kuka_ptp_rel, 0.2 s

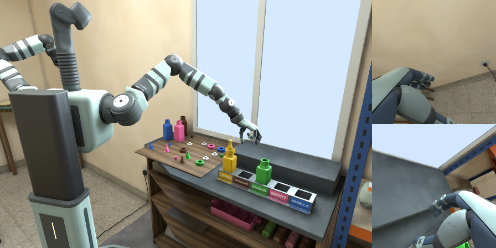R joints 126 19 -64 97 -15 -4 46, 324 -678 159, -2 -5 -100, 8 -100 5, 48, tips 13 9 105, 20 70 106, 5 69 106, -9 34 55. L joints 170 53 47 109 81 -17 -35, 441 330 394, 0 0 -100, -99 -17 0, 81, tips 13 10 103, 18 -89 104, 3 -89 105, -11 -90 102. Torso joints 703. Base. Camera -732 -675 593, 91 25 -32, 26 -97 -2

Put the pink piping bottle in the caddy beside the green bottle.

R: PTP_REL {A1 0.66, A2 -6.14, A3 2.82, A4 5.21, A5 -0.11, A6 2.35, A7 -1.23}
R: GRIP(48.5)
